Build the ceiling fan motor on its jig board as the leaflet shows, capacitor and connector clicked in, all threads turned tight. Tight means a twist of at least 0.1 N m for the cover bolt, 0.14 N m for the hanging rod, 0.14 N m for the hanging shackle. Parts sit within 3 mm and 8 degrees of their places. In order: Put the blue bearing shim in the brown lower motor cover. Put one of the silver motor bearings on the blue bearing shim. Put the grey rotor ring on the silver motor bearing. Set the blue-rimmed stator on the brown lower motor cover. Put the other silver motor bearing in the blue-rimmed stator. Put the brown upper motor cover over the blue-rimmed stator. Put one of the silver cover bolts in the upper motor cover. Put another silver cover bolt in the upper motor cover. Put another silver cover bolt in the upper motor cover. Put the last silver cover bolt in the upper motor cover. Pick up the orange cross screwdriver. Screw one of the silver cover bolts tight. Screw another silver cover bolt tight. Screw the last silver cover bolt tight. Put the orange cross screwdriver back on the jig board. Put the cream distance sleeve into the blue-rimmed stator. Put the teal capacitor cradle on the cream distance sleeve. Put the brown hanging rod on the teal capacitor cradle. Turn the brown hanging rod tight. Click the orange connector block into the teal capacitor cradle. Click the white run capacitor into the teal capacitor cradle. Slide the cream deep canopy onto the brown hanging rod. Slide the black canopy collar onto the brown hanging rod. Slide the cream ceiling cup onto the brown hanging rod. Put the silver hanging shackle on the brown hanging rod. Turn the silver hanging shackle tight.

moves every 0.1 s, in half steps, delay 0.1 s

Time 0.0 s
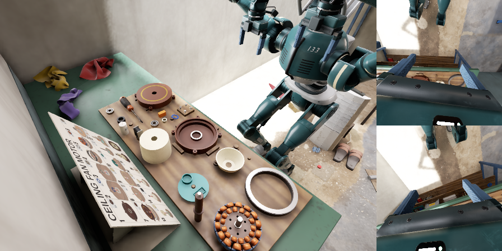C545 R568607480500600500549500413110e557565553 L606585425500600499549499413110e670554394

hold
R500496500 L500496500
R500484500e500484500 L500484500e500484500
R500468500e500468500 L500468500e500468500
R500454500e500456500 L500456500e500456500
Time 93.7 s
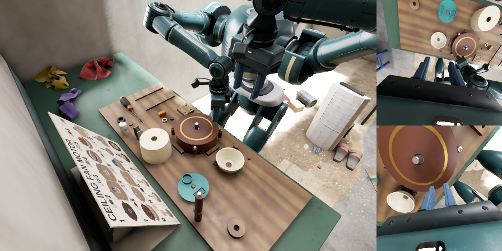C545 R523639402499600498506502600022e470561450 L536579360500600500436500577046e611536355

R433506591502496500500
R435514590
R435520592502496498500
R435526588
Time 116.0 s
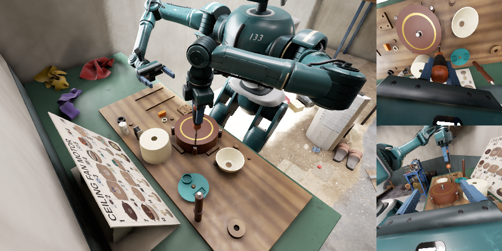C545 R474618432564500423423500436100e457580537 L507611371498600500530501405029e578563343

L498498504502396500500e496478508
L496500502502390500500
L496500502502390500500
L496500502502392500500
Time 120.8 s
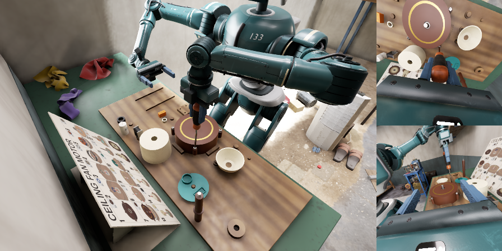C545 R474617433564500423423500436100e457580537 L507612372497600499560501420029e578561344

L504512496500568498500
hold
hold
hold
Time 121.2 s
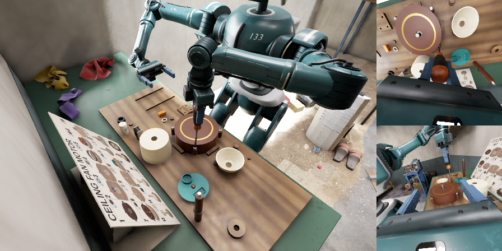C545 R474617433564500423423500436100e457579537 L507612371497600500526500403029e579563343

L502500498500502498500
L502492498500496498500
L500490500502460498500
L500492502500418498500
L498498502500396498500e496480508
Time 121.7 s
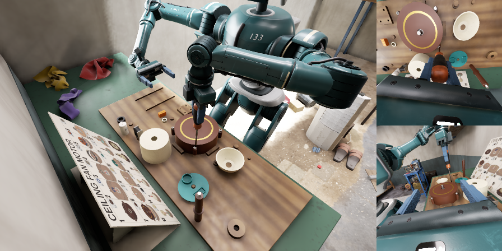C545 R474617433564500423423500436100e457580537 L507611371498600500543501410029e579562343

L496500502500390500500
L496500502502392500500
L496500502502390500500e500480508
L496498500502388500500
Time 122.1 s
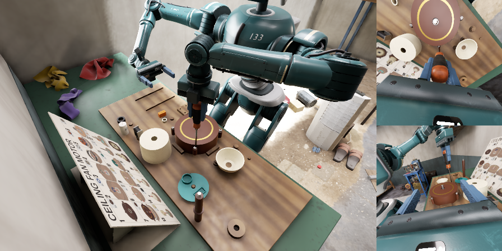C545 R474617433564500423423500436100e457580537 L506611372499600498594500466029e578559345

L496498500500390500500
L496500500500390500500e496480510
L498500498500390500500
L498500498500390500500
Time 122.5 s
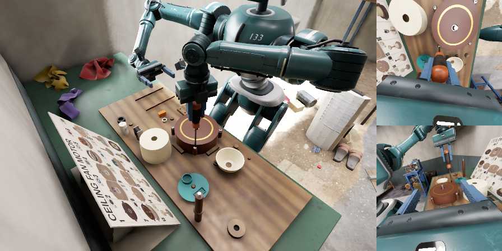C545 R474617433564500423423500436100e457580537 L506611372501600498590500544029e577555347

L498500498502390500500e500480510
L498500498502392500500
L498500496500392500500
L500500496500390500500
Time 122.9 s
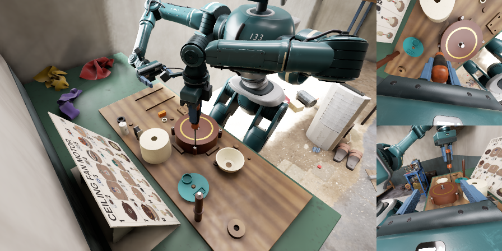C545 R474617433564500423423500436100e457580537 L505611371502600499532500595029e576551349

L500500496500390500500e504478512
L500498496502390500500
L502500498502392500500
L502500498502392500500e504474514
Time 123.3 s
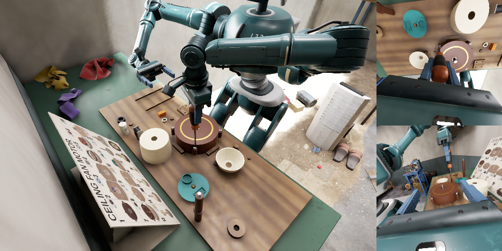C545 R474617433564500423423500436100e457580537 L505611370502600501454500589029e577547351

L502500498500390500500
L502498500500390500500
L504500500502390498500
L504500500502390500500
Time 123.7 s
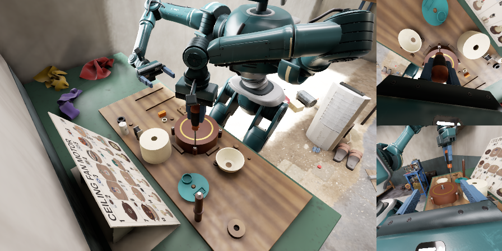C545 R474617433564500423423500436100e457580537 L506611370501600502405500531029e578542354

L504502500502398500500e506486508
L502506502500438500500
L500512498500486500500
L498510498500544500500
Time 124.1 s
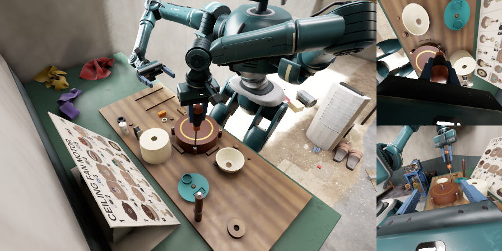C545 R474617433564500423423500436100e457579537 L506612370500600502403500474029e579539356

L498508500500586500500
L498508500498606500500
L498508500500610500500
L498508500500612500500
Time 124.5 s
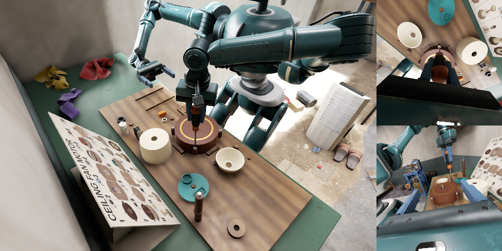C545 R474617433564500423423500436100e457579537 L506612370501600501405500532029e578542353

L498508500500610500500
L498508502498612500500
L500508502498612500500
L500508502500610500500e496520492
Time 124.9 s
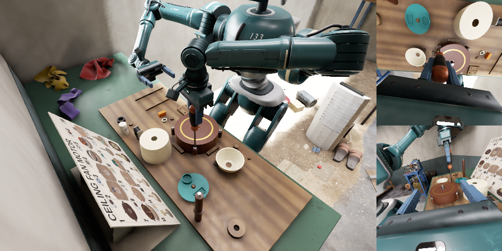C545 R474617433564500423423500436100e457579537 L505612371502600500456501590029e577548350

L500508502500612498500
L502508502498610498500
L502508502498612500500
L504508502500610500500
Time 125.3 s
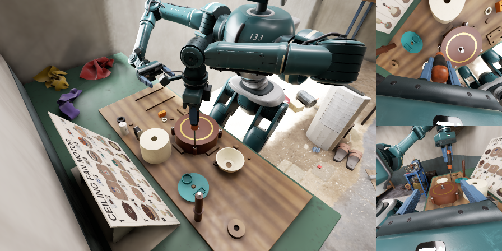C545 R474617433564500423423500436100e457580537 L505612371502600498532501595029e576552349

L504510502500612498500e500516492
L504510500498612498500
L504510500500610498500
L506510500500610498500
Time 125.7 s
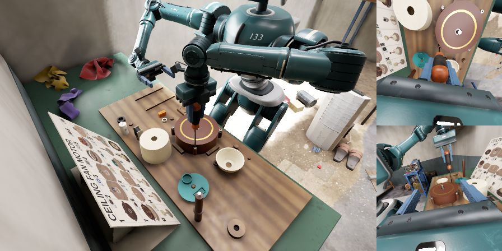C545 R474617433564500423423500436100e457580537 L506612372500600497590501544029e576555347

L506510500500612498500
L506510498498610498500e504518492
L504510498500610498500e504518492
L504510496500612498500e506518492
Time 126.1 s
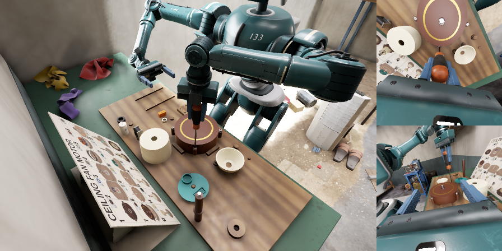C545 R474617433564500423423500436100e457580537 L506612372498600498595501467029e577559345

L504510496498610498500
L504510496498610498500
L504510496498604498500
L504510496500568498500
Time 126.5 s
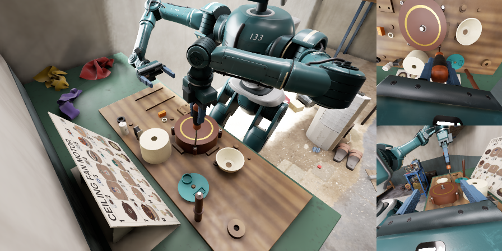C545 R474617433564500423423500436100e457580537 L507612371497600499545500411029e578563343

hold
L502510498500506498500
hold
L502508498
L502500498500502498500
L502492500500496498500
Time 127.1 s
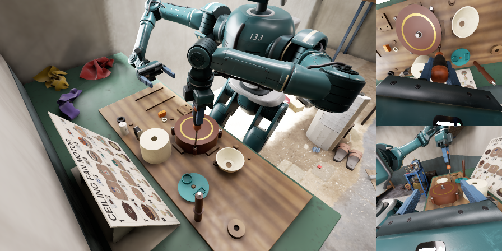C545 R474617433564500423423500436100e457580537 L507612371497600500525501403029e578565343

L500490500500458498500e496484506
L500492502500418498500e498476508
L498498504500396500500e498480506
L498500502502390500500
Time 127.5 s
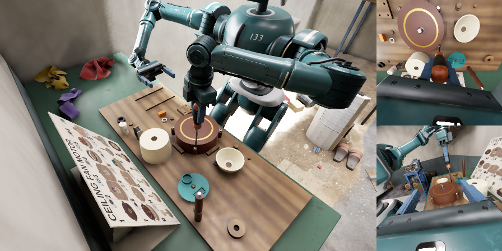C545 R474617433564500423423500436100e457580537 L507611371498600499552500415029e578562344

L496500502502390500500
L496500502502392500500e496480510
L496500502500390500500
L496498498500390500500
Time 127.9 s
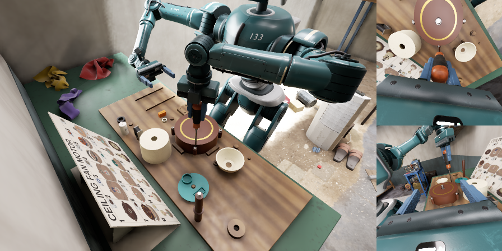C545 R474617433564500423423500436100e457580537 L506611372499600498597500476029e577559345

L496500498502390500500
L498500498502390500500e498478510
L498500498500390500500
L498498498500390500500
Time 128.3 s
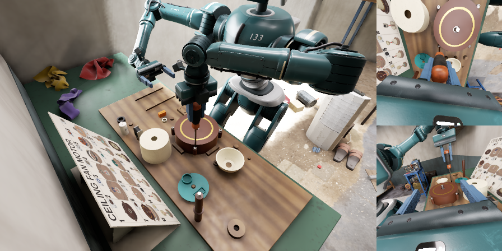C545 R474617433564500423423500436100e457580537 L506611371501600498585500552029e577555347

L498500498502392500500
L498500496502390500500
L500500496500390500500e500478512
L500500498500390500500
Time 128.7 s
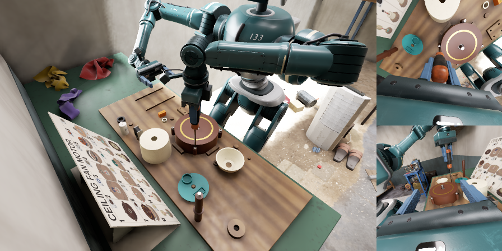C545 R474617433564500423423500436100e457580537 L505611371502600499523500597029e576552348

L500498498500390500500
L502500496502390500500e504478510
L502500496502388500500
L502500498502390500500
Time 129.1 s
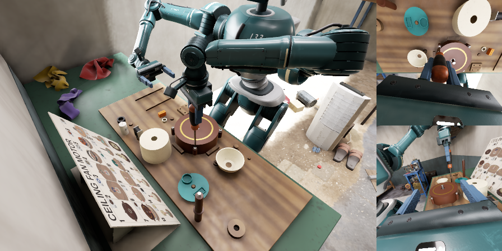C545 R474617433564500423423500436100e457580537 L505611370502600501446500584029e577547351

L502500500502390500500
L504500500502390498500e506472518
L504498500500392498500
L502500500500400500500
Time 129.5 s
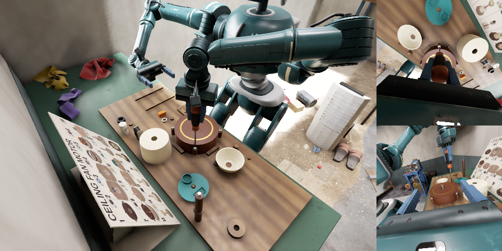C545 R474617433564500423423500436100e457580537 L506612370501600503402500520029e578542353

L502506500500438500500
L502514500500488500500
L498510500500544500500
L498508500500586500500
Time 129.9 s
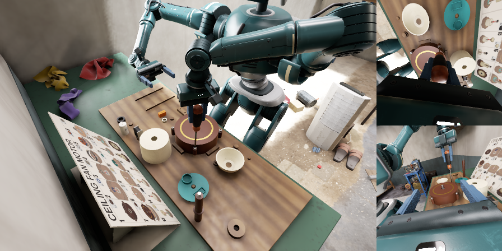C545 R474617433564500423423500436100e457580537 L506613370500600502403500476029e579539356

L496508500500606500500
L498508500500610500500e494526484
L498508500500610500500e494522488
L498508502498610500500
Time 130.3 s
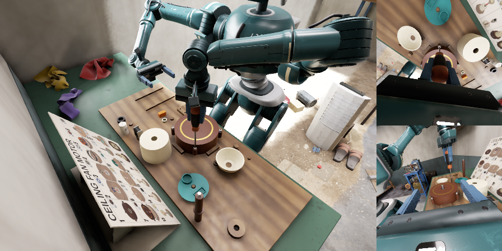C545 R474617433564500423423500436100e457580537 L506612370501600502409500542029e578544352

L498508502498610500500
L500508502500612500500
L500508500500612500500
L500508502500612500500
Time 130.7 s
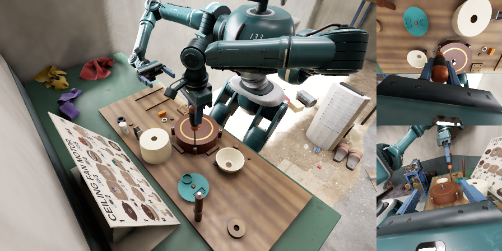C545 R474617433564500423423500436100e457580537 L505612371502600500465501594029e577549350

L502508502498610500500e498518492
L502508502498612500500e498516492
L502510502500610498500e500520490
L502510500500612498500e500522490
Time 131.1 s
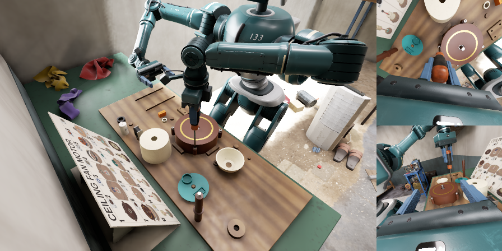C545 R474617433564500423423500436100e457580537 L505612371501600498541501591029e576552348

L504510500500612498500e502522490
L506510500498612500500e504522488
L506510500498610500500e504522488
L504510498498610498500e504522490
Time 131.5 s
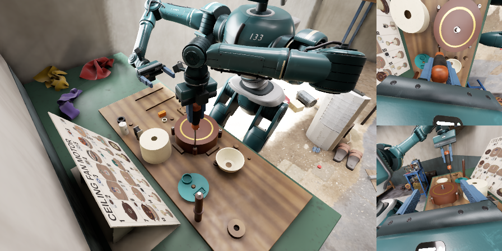C545 R474617433564500423423500436100e457580537 L506612372500600498594501534029e577556346

L504510498500610498500e502522492
L504510496500610498500e504524490
L506510496498610498500e504522490
L504510496498612498500e504520492
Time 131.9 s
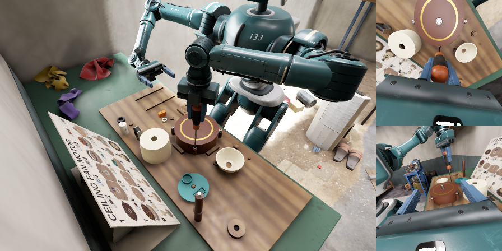C545 R474617433564500423423500436100e457580537 L506612372498600498591501459029e578560345

L504510496498610498500e504520492
L504510496498604498500e500520494
L504510496500568498500e500512496
Le500508498
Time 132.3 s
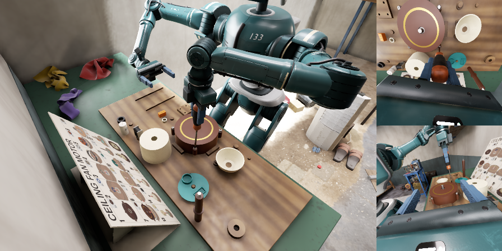C545 R474617433564500423423500436100e457580537 L507612371497600499536501407029e578563343

L502510498500506498500
hold
L502508498
L502500498500502498500
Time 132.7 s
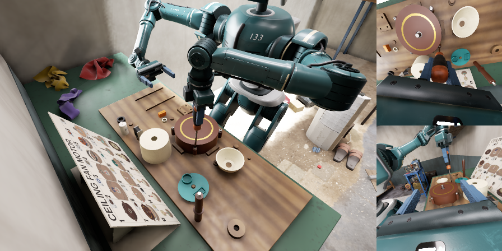C545 R474617433564500423423500436100e457580537 L507612371497600500525501403029e579564343

L502490498500496498500
L500488500500458498500
L500492502500416498500
L498500504500396500500e496480508
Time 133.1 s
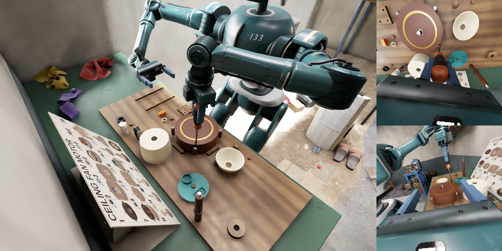C545 R474617433564500423423500436100e457580537 L507611371498600499544500410029e578563343

L496500502502392500500
L496500502502390500500
L496500502502390500500e496480508
L496500500500390500500
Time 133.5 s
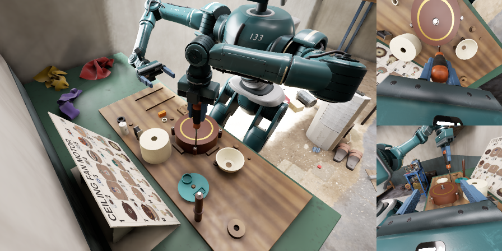C545 R474617433564500423423500436100e457580537 L506611372499600498594500467029e578560345

L496498498500390500500
L496500500502390500500
L498500500502390500500e498480510
L498500498500392500500
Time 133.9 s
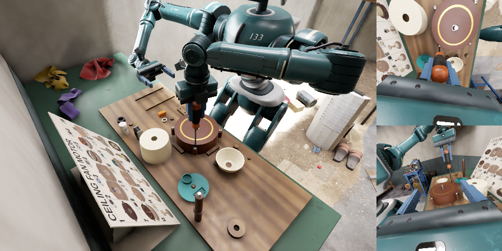C545 R474617433564500423423500436100e457580537 L506611372501600498590500544029e577556346

L498498496500390500500
L498500496502390500500
L498500496502390500500e498478512
L500500498500390500500
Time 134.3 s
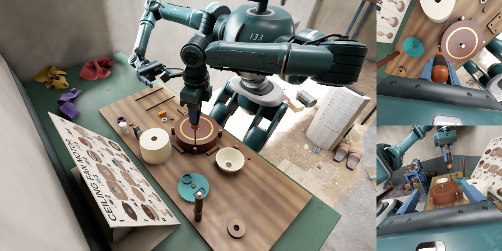C545 R474617433564500423423500436100e457580537 L505611371502600499531500595029e576552348

L500500498500392500500
L502500498502392500500
L502500496502390500500e504478512
L502500498500390500500
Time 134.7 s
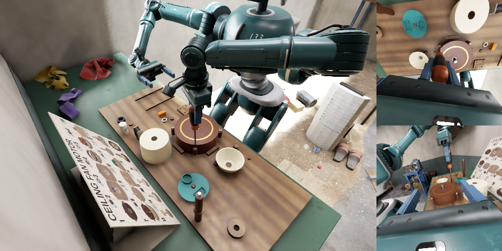C545 R474617433564500423423500436100e457580537 L505612370502600501454500589029e577548350

L502498498500392498500
L502500498502392500500
L502500498502392500500e506472516
L504500500502392500500
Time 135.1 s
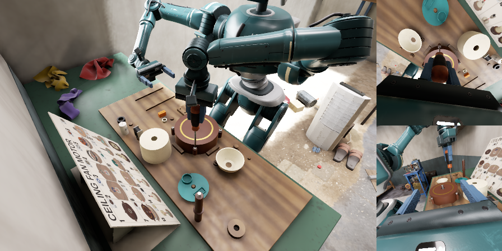C545 R474617433564500423423500436100e457580537 L506612370501600502405500530029e578543353

L502500502500400500500
L502506502500436500500
L500512500500486500500
L500510498500544500500
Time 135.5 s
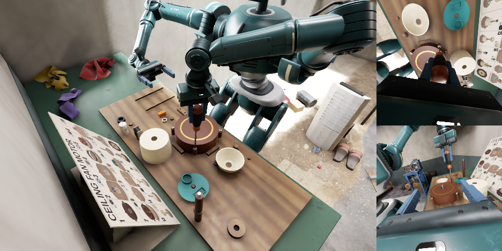C545 R474617433564500423423500436100e457579537 L506613370500600502403500474029e579538356

L498506498500586500500
L498506500498606500500
L498508500498610500500e492526486
L498508500498610500500e492524488
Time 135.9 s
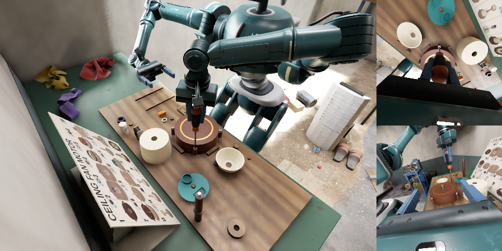C545 R474617433564500423423500436100e457579537 L506613370501600502405500533029e578543353

L498508500500610498500e492524488
L498508500500612498500
L500508502498612500500
L500508502498612500500
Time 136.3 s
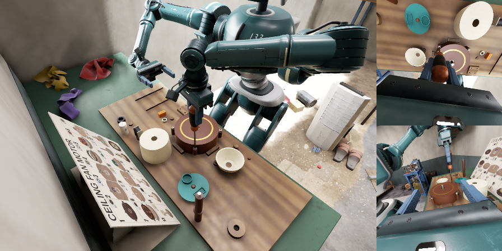C545 R474617433564500423423500436100e457580537 L505613370502600501456500590029e577547351

L502508502500610500500
L502508500500610500500e498520490
L502508502500610500500
L502508502498612500500
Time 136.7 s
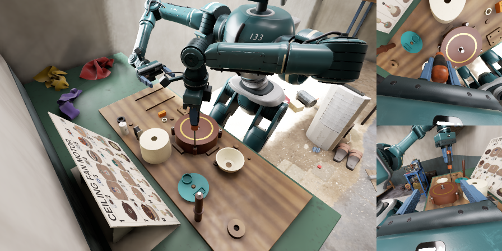C545 R474617433564500423423500436100e457580537 L505613371501600499532500595029e576551349

L502508502498612498500
L504508500500610498500
L504508500500612500500e504518490
L506508500500610500500e506516492
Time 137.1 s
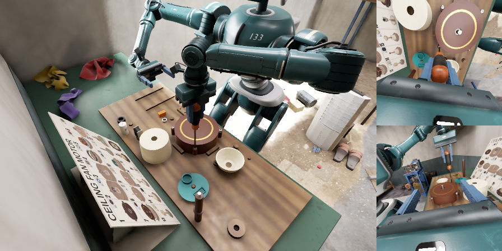C545 R474617433564500423423500436100e457580537 L505613372500600498590501544029e576556347

L504508500498612500500e504518492
L504508498498612498500e504522490
L504510498500612498500e504522490
L506510496500610500500e506522490
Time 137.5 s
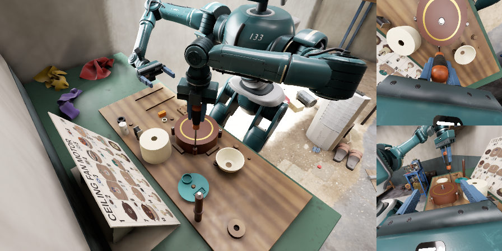C545 R474617433564500423423500436100e457580537 L506613372498600498594501467029e577558345

L506510496498610500500e502522492
L504510496498610498500e502522492
L502510496498604498500e500520494
L502510496500568498500
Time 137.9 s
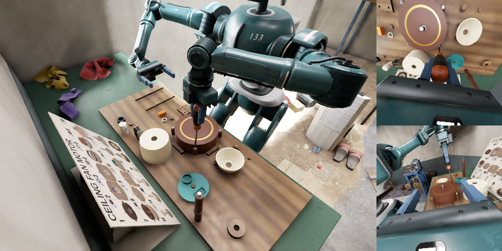C545 R474617433564500423423500436100e457580537 L507613371497600499544501410029e579562343

L502510496500526498500
L502510498500506498500
hold
L502508498500502498500
L502500498
